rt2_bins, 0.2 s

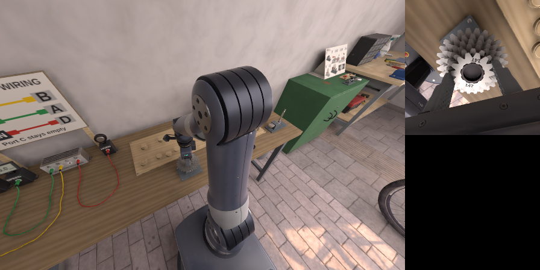R 393 8 113, 1 -1 -100, 95 -33 1, 60. Base. Camera 12 117 688, 62 -31 -72, -45 -89 0

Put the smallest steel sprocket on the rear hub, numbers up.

0 128 128 128 129 130 128 93 128 128 128
